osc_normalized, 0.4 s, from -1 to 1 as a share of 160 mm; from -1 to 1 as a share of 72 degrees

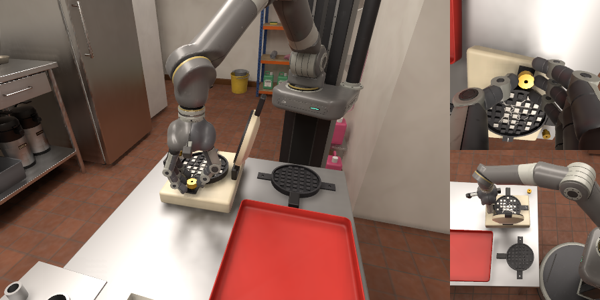R 713 -24 87, 3 -5 -100, 56 -83 6, 23, tips 0 -22 175, 30 19 177, 0 24 179, -30 18 177. Base. Camera 1097 368 497, -69 -51 -51, -60 80 0

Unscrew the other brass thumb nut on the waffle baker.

[-0.008, -0.011, 0.000, -0.005, 0.001, 0.632, 0.90, 0.000, 0.000, 0.000, 0.000, 0.000, 0.000, 0.000, 0.000, 0.000, 0.000, 0.000, 0.000, 0.000, 0.000, 0.000]
